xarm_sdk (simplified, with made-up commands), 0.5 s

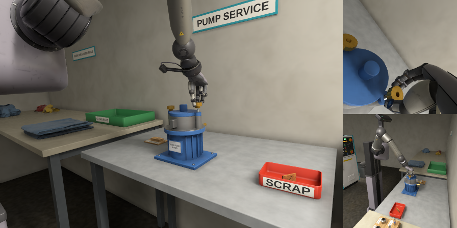R 489 -202 215, 0 0 -100, 100 9 0, 22, tips 13 20 105, 20 52 105, 6 56 105, -8 36 47. Base. Camera -114 -596 292, 75 64 -15, 64 -76 -5
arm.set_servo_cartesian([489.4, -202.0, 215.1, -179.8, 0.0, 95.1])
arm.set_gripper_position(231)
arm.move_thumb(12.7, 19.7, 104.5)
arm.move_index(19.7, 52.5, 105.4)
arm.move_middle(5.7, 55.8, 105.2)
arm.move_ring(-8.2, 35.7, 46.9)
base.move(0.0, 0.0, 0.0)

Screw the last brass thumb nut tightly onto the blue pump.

arm.set_servo_cartesian([489.8, -201.8, 203.2, -179.8, 0.0, 95.1])
arm.set_gripper_position(77)
arm.move_thumb(14.8, 42.7, 97.4)
arm.move_index(18.7, 41.6, 101.8)
arm.move_middle(5.2, 45.2, 101.2)
arm.move_ring(-8.2, 35.8, 46.9)
base.move(-0.2, -0.1, 0.0)
